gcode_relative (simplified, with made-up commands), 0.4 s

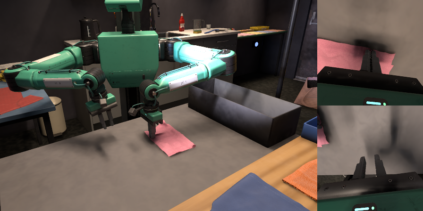R 541 -100 72, -8 14 -99, 47 -87 -17, 22. L 555 85 13, -1 2 -100, -90 -43 0, 2. Base. Camera 1437 32 534, -91 9 -40, 10 99 -2

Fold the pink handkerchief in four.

T2 G91 G1 X-3.3 Y8.8 Z32.1 A-5.6 B-2.6 C0.5 S2.4
